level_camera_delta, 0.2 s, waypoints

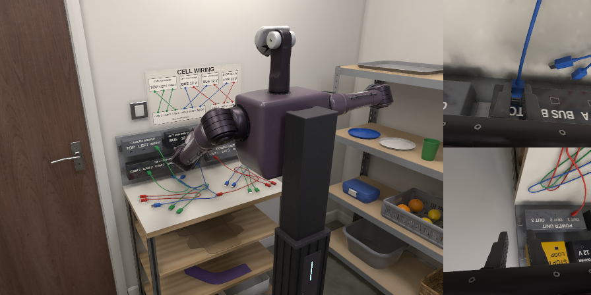R 296 580 1622, -50 64 58, -76 -1 -65, 26. L -152 708 1601, -25 85 46, -88 0 -47, 15. Base. Camera 792, -1 36 93, 100 2 0

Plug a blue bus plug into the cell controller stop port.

R500500500500501500500 L493499512500500500485 B500500500
